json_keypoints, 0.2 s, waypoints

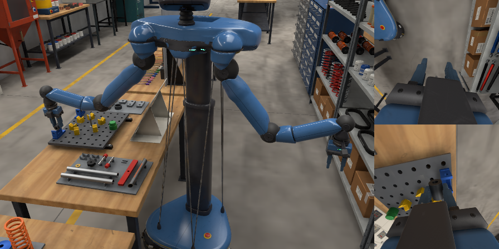R 218 -770 129, -11 -1 -99, 24 -97 -1, 31. L 37 745 148, 0 1 -100, 0 100 1, 47. Base. Camera 1394 636 1028, -79 -37 -48, -42 91 -2
{"right": {"points": [230.7, -768.7, 248.5, 211.7, -745.3, 129.6, 224.1, -795.1, 128.9]}, "left": {"points": [37.8, 743.1, 267.9, 37.6, 778.4, 148.4, 37.3, 711.0, 147.4]}, "base": [0.0, 0.0, 0.000]}

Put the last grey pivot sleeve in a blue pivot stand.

{"right": {"points": [221.4, -800.4, 241.7, 202.0, -783.6, 122.7, 212.1, -823.8, 122.5]}, "left": {"points": [37.2, 744.0, 267.2, 37.0, 779.3, 147.7, 36.7, 711.9, 146.8]}, "base": [0.1, -0.2, 0.000]}
